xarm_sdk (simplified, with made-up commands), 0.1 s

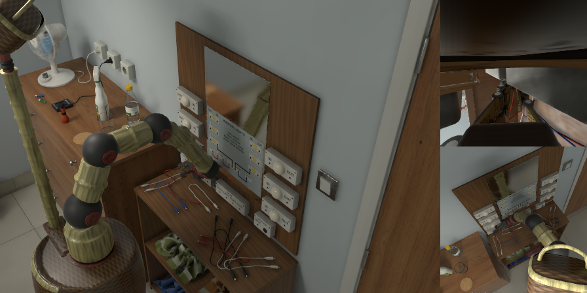R 630 293 80, 7 84 -53, 2 -54 -84, 11. Base. Camera -299 -1181 1513, 49 63 -60, 79 -62 0
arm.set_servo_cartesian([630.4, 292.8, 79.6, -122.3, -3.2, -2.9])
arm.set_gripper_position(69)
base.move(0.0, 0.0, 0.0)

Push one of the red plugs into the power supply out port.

arm.set_servo_cartesian([630.4, 292.8, 79.0, -122.3, -3.1, -3.5])
arm.set_gripper_position(154)
base.move(0.2, 0.0, 0.0)
